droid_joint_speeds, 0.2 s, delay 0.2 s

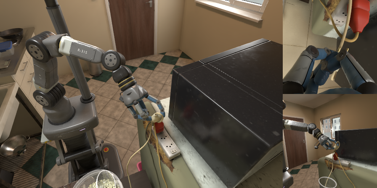R joints -52 17 85 -36 41 1, 413 364 120, 69 25 -68, 14 88 46, 28, tips 0 6 113, -18 0 76, 0 47 125, 11 0 96. Torso joints 279. Camera 723 244 537, -71 23 -67, 35 94 -5

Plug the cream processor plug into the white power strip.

[0.21, 0.34, -0.33, 0.22, -0.17, -0.86, 0.89, 0.000, 0.000, 0.000, 0.000, 0.000, 0.000, 0.000, 0.000, 0.000, 0.000, 0.000, 0.000, 0.000]
